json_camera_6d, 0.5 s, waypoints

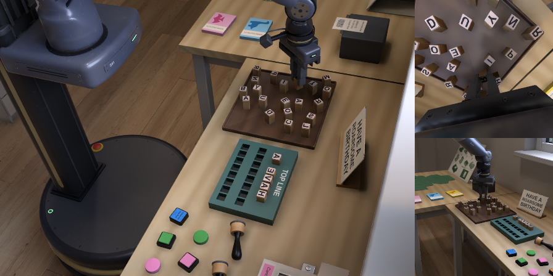R 236 -155 1259, 11 69 72, -46 -61 65, 17. Base. Camera 869, -10 -69 -72
{"arm": {"position": [0.236, -0.155, 1.259], "rotation": [-0.882, 0.399, -0.250, -0.459, -0.606, 0.650], "gripper": 0.017}, "base": [0.000, 0.000, 0.000]}

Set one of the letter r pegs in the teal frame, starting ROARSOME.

{"arm": {"position": [0.203, -0.136, 1.189], "rotation": [-0.993, 0.116, 0.029, -0.063, -0.716, 0.695], "gripper": 0.001}, "base": [0.000, 0.000, 0.000]}
